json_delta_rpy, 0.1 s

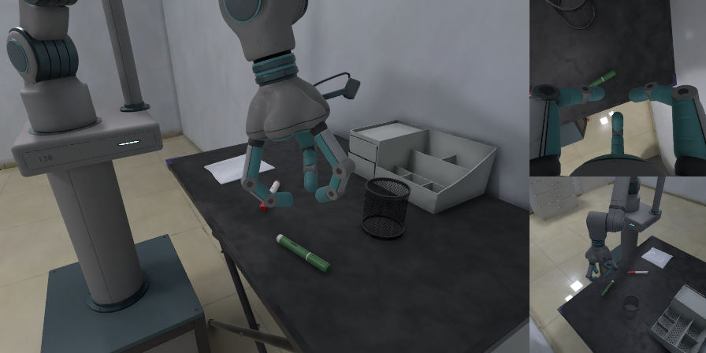R 661 331 884, 22 14 -97, 69 -72 5, 46, tips 0 -35 165, 28 16 161, -28 16 161. Camera 1011 77 1129, -80 42 -43, 48 88 -4

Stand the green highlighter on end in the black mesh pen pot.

{"arm": {"position": {"x": 3.4, "y": 4.2, "z": -10.7}, "rotation": {"roll": -1.8, "pitch": 2.7, "yaw": -0.5}, "grip": 0.20, "thumb": {"thumb_x": 0.0, "thumb_y": -4.0, "thumb_z": 3.7}}}
